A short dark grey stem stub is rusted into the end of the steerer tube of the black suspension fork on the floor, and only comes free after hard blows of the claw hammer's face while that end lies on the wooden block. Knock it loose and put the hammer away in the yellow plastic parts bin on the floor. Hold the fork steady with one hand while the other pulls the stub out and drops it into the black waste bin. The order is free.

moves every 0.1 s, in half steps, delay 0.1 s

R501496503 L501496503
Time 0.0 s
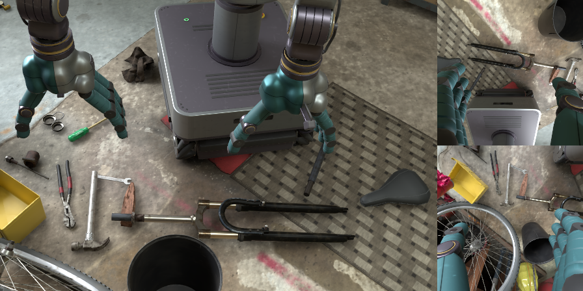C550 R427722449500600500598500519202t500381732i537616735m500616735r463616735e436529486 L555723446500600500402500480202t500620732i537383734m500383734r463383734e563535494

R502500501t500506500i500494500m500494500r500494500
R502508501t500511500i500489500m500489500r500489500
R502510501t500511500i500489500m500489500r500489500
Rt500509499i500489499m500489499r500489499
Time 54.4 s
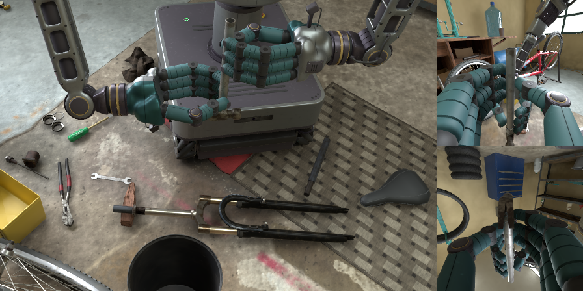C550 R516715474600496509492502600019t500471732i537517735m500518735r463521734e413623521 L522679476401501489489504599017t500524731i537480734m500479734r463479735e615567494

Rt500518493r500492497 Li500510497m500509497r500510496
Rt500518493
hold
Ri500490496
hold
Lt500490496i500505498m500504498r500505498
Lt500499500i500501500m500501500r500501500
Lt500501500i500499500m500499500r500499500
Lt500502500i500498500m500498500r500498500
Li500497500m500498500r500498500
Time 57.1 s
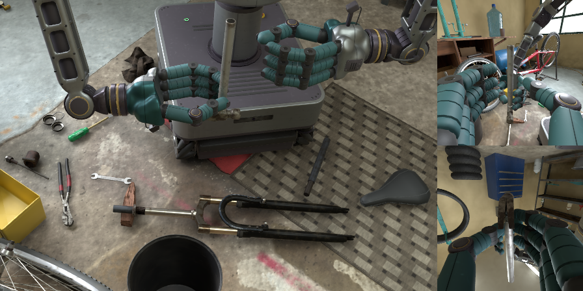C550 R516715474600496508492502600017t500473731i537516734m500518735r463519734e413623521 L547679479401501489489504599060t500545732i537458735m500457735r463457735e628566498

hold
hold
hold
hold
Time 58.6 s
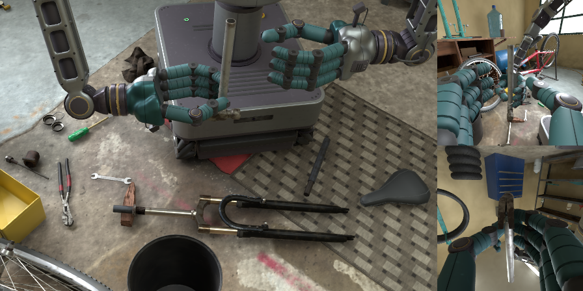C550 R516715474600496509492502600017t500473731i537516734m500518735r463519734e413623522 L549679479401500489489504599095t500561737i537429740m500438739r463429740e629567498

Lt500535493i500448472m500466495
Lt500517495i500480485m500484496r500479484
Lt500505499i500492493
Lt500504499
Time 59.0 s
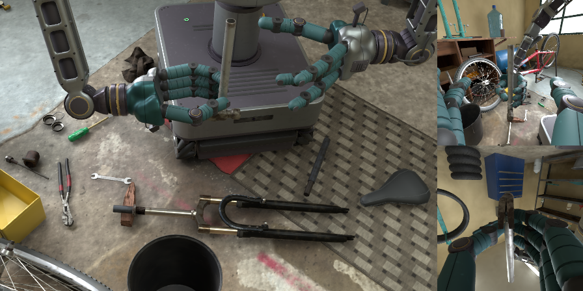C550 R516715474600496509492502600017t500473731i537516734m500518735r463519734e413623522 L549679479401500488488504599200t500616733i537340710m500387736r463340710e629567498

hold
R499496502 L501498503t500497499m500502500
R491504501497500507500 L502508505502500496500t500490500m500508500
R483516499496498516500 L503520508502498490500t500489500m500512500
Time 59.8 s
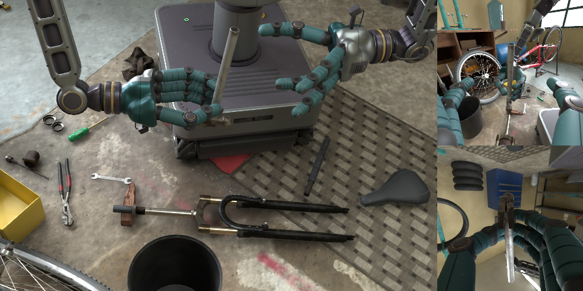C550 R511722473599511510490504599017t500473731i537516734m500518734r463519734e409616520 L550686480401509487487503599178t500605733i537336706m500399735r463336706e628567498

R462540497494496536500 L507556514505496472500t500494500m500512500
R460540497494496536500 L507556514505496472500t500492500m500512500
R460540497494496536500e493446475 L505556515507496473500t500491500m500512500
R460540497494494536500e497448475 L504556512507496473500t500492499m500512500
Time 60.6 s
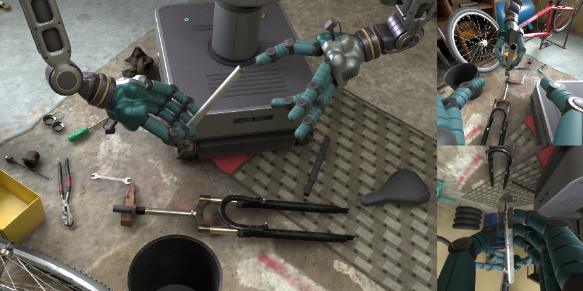C550 R495743471582557511483506598017t500473731i537516734m500518734r463519734e406594511 L552711485411542483481499598133t500589732i537336706m500428734r463336706e619563495

R465540496494496536500 L495556511505496472500t500489500m500512500e445492486
R463540496494496536500 L489556511507496473500t500489500m500512500
R465540496494496536500 L485554509506496474500t500490500m500512500
R466540499494496536500 L482554508506496474500t500490500m500512500
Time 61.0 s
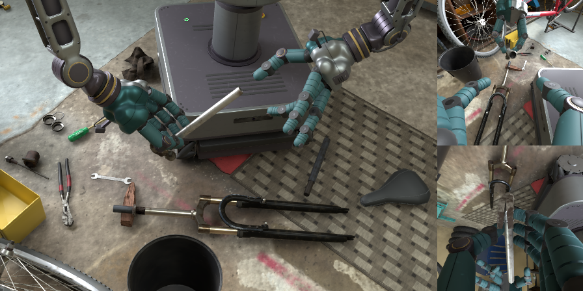C550 R487754471565575510479506598017t500473731i537516734m500518734r463519734e410586504 L551724487420558483478498598107t500577732i537336706m500442735r463336706e611563493

R466540499493494538500 L478554506504496476500t500490500m500512500
R464540498493494538500 L472554506504496476500t500488500m500512500e430510491
R467542497494496536500 L468554504505496476500t500488500m500512500e423512492
R466542499494496536500 L462552502505496478500t500488500m500510500e422514494
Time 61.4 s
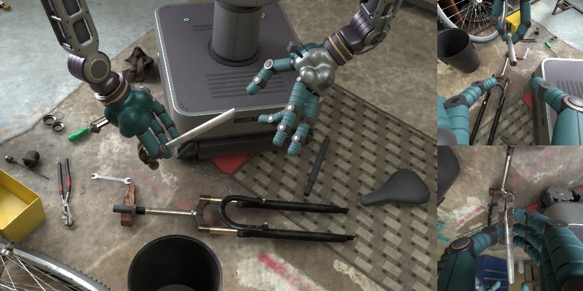C550 R479764470545589507475505597017t500473731i537516734m500518734r463519734e420581494 L547737488430570484475498597082t500566732i537336706m500456735r463336706e600565491

R467542497496496537500 L459552500505496478500t500488500m500505500
R467544497495496539500 L458554502503496477500t500488500m500503500
R468544498496496537500 L452552500502496479500t500488500
R468548500494496536500 L450552501504496480500t500488500e409524506
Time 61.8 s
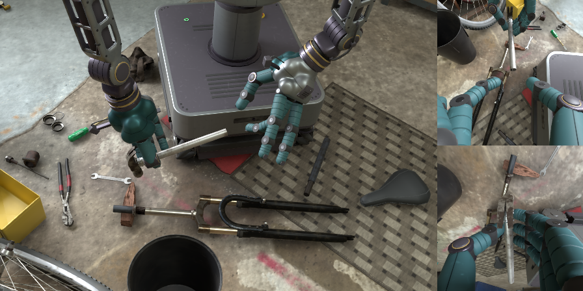C550 R471775469522597503472503596017t500473731i537516734m500518734r463519734e438581484 L539749488441579485472498596059t500552732i537336706m500465735r463336706e586569490

R468556500494496530500 L451552499504496480500t500488500m500501500e399524510
R471562501497496523500 L451552499502496479500t500497499i500502502m500507498r500501502e401524514
R478566502498498514500 L451552499502496479500t500499500i500499500m500501500r500499500e399528519
R484562502 L452552500502496479500t500499500e402530523
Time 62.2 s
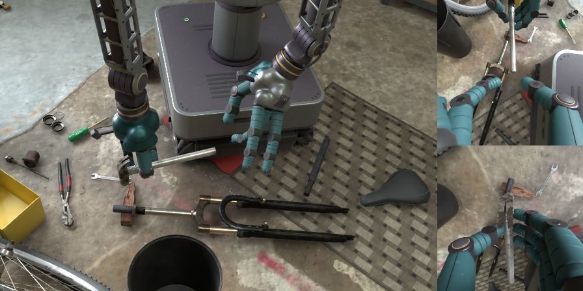C550 R464787469504600501470501595017t500473731i537516734m500518734r463519734e458589478 L529761488452587487469498595045t500540732i537336707m500467734r463336706e569574492

R487550505 L452550500502498479500t500493499i500504503m500506499r500503503e410534526
R490538504 L457548500503498482500t500499500i500501500m500498500r500501500e418534527
R496518500 L464544498501498487500t500499500m500499500e433536527
L471542497499498491500t500499500m500495501r500497497e454542522
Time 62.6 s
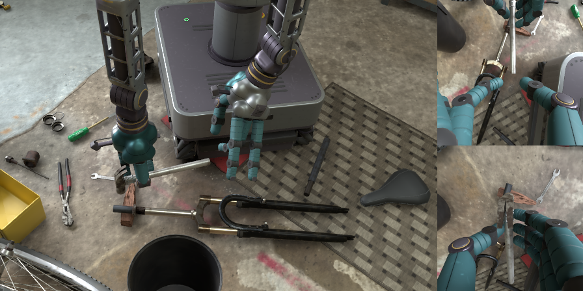C550 R461799469502600501469500595017t500473731i537516734m500518734r463519734e461602481 L521772488464593489467498594038t500537731i537339709m500471734r463338709e554580496

L479538498i500498499r500496496
L484534496r500496496
L491528496r500496496
L493520497r500496496
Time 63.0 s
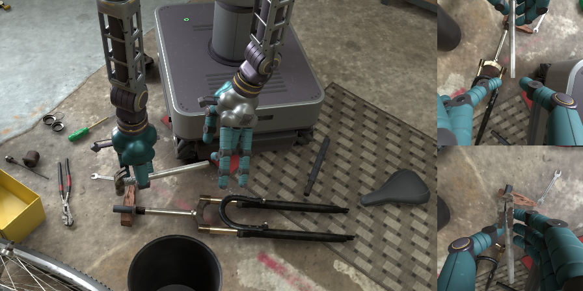C550 R461801469501600500470500595017t500473731i537516734m500518734r463519734e462603482 L516781487468594489467499594042t500537731i537335706m500467734r463342712e549588499

L496510498r500496496
L499502502498500499500
Lr500491492
hold
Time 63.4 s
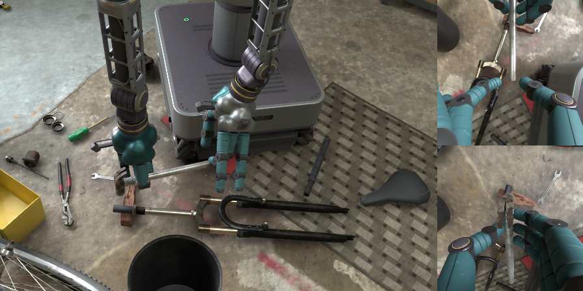C550 R461801469501600500470500595017t500473731i537516734m500518734r463519734e462603482 L515785487468594489467500594042t500537731i537335706m500467734r463346715e549592500

hold
hold
Lr500494495
R500490500
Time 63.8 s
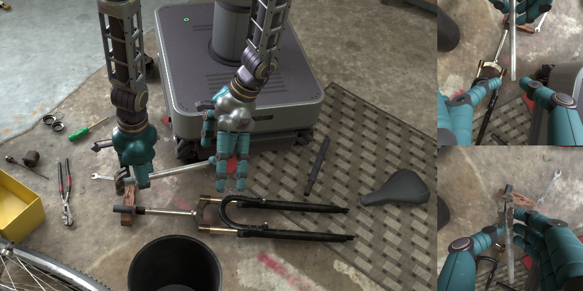C550 R461801469501600500469500595017t500473731i537516734m500518734r463519734e462603481 L515785487468594489467500594042t500537731i537335706m500467734r463339710e548591501

R500488500 Lr500497497
L500496500
hold
hold
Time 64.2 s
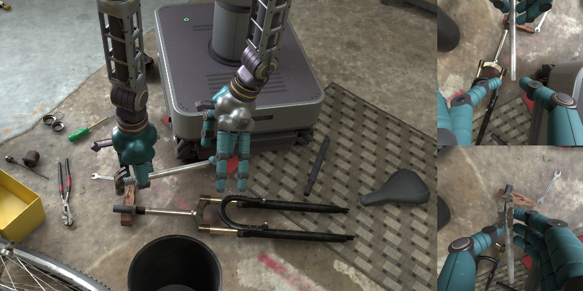C550 R461800469501600500469500595017t500473731i537516734m500518734r463519734e462602481 L515785487468594489467500594042t500537731i537335706m500467734r463336707e548591501

hold
R501492498 L496514498500498500500t500501500m500501500
R502492494 L493532495500496500500t500498500i500503503m500504499r500503503
R502492490 L490548494500494500500t500499500i500501500m500501500r500501500e508558516
R502492490 L486550492497494501500t500498500i500501501m500503500r500501501e504562521
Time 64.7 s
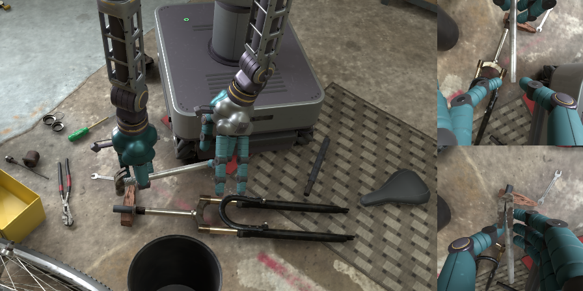C550 R461800468501600500470500595017t500473731i537516734m500518734r463519734e462602481 L514790486469594489465500594040t500536731i537336707m500468734r463337707e549595501

R501492492 L485548494i500499499m500499501r500498498e504560521
R502494494 L486540497i500494495e505552519
L491530496i500496497m500498500
R501492498 L493520497e515534511
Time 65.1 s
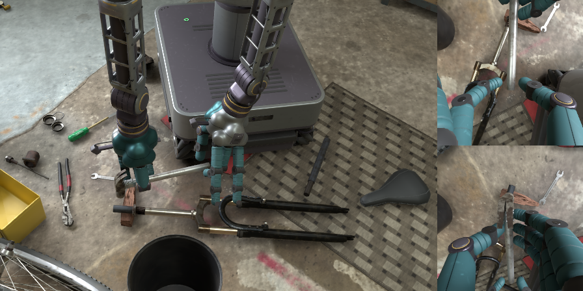C550 R461800466501600500470500595017t500473731i537516734m500518734r463519734e463603481 L511800485468594488463500593038t500535731i537336707m500468735r463336706e552606504

L496510500e515522506
L498502499e507512503
Le501506503
L499496502500500500500t500498500i500499499m500502500
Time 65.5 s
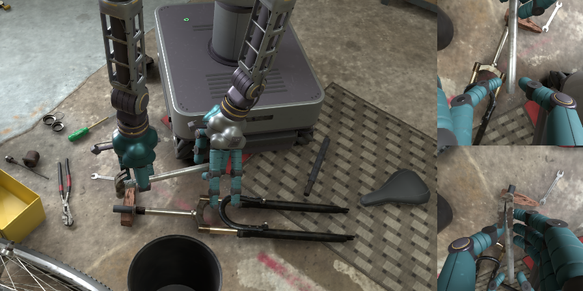C550 R461800466501600500470500595017t500473731i537516734m500518734r463519734e463603481 L510802484468594487463500593039t500535731i537337708m500467734r463335706e554610506

Lt500496500m500505500
L502496501
Lt500496500m500505500
Lt500496500m500505500
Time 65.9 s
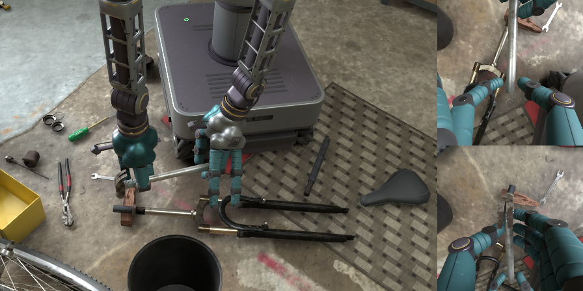C550 R461800466501600500469500595017t500473731i537516734m500518734r463519734e463603481 L510802484469594487463500593032t500532731i537338709m500471734r463335706e554610506

Lm500505500
Lt500496500m500505500
Lm500505500
Lt500496500m500505500
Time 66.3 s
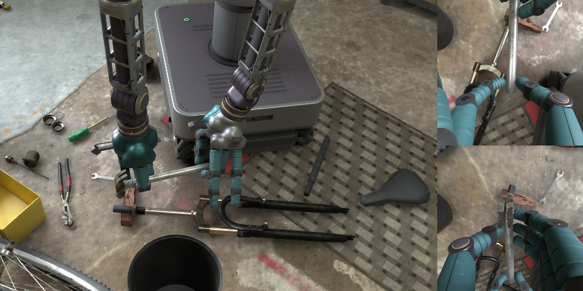C550 R461800466501600500469500595017t500473731i537516734m500518734r463519734e463603481 L510802484468594487463500593022t500528731i537338709m500477734r463335706e554610506

Lt500500501m500505500
Lt500498499i500499499m500505498r500502502
Lt500490496i500503502m500516493r500509507
Lt500483493i500508506m500525488r500510508
Lt500482493i500511509m500526488r500510508
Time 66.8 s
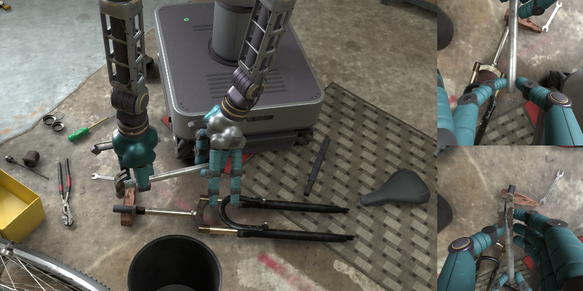C550 R461800466501600500469500595017t500473731i537516734m500518734r463519734e463603481 L510802484468594487463500593017t500526731i537342712m500481734r463341710e554610506

Lt500481493i500508506m500526488r500510508
Lt500482493i500505504r500510507
Rt500517494i500489496m500490497 Li500504503r500511507
Li500502501r500511507
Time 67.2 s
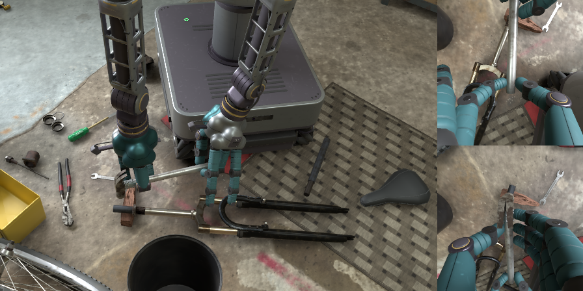C550 R461800466501600500469500595017t500473731i537516734m500518734r463519733e463603481 L510802484468594487463500593016t500525731i537356723m500481734r463353720e554610506

Li500502501r500511506
Lr500511506
Rt500509497i500495498m500495498r500496499 Lr500511506
Rt500501500i500501500m500500499r500500501 Lr500510505
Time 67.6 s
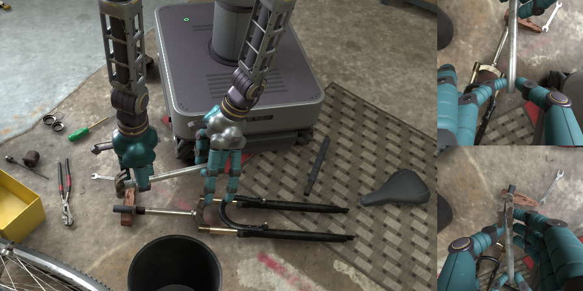C550 R461800466501600500470500595017t500472732i537516734m500517735r463519733e463603481 L510802484468594487463500593016t500525731i537363727m500481734r463366727e554610506

Rt500499500m500501500r500501500 Lr500508504
Rt500499500i500502500m500502500r500502500
R499494502t500495500i500506500m500507501r500505500
Rt500490500i500516500m500514500r500512500 Lt500489497i500495497m500514495r500502501
